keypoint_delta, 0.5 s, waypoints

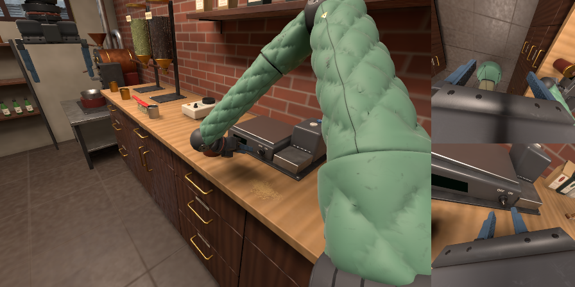R 129 420 705, 85 41 34, 52 -57 -63, 34. L -399 95 548, 0 100 0, 77 0 64, 110. Camera 1387, 0 48 88, 100 0 0

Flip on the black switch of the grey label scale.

R555524519498501500499501501 L500500500501499500501500500
